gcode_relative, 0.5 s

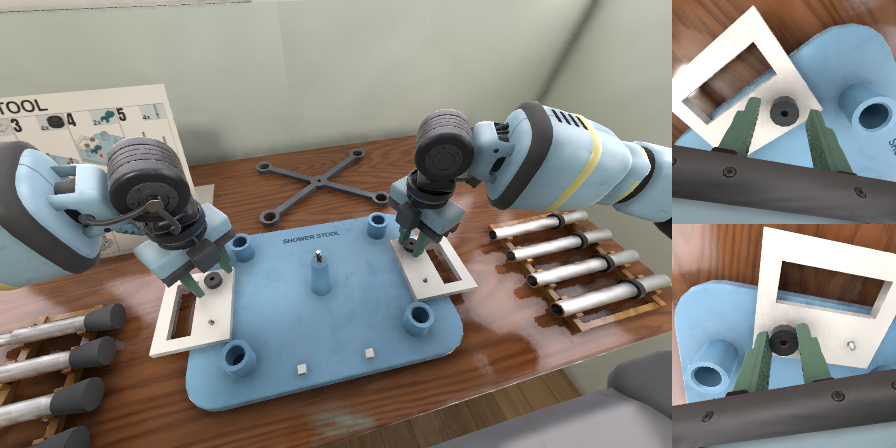R 503 -230 52, 0 -1 -100, -93 -37 1, 26. L 512 128 59, 3 3 -100, 64 -77 0, 46. Base. Camera 239 -19 444, 65 -16 -74, -24 -97 0

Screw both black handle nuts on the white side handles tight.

T1 G91 G1 X0.0 Y0.0 Z0.0 A0.0 B0.0 C0.0 S0.0
T2 G91 G1 X-0.2 Y0.3 Z-3.0 A-1.1 B1.5 C38.0 S46.1
